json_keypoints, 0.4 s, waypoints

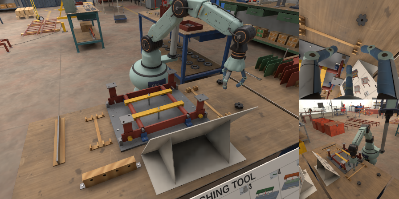R 546 203 189, -3 -1 -100, 99 -14 -3, 67, tips 0 -42 147, 36 20 146, -36 21 146. Base. Camera 1143 -460 676, -76 28 -58, 37 93 -4
{"arm": {"points": [550.5, 203.7, 309.1, 503.2, 208.6, 190.6, 589.7, 196.7, 187.8], "thumb": [0.0, -41.7, 146.9], "index": [36.4, 20.4, 146.4], "middle": [-36.0, 21.0, 146.5]}, "base": [0.0, 0.0, 0.000]}

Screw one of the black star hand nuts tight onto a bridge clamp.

{"arm": {"points": [562.2, 275.9, 277.7, 517.6, 282.9, 158.3, 603.9, 268.4, 157.2], "thumb": [0.0, -42.0, 146.9], "index": [36.7, 20.5, 146.5], "middle": [-36.3, 21.1, 146.5]}, "base": [0.0, 0.1, 0.000]}
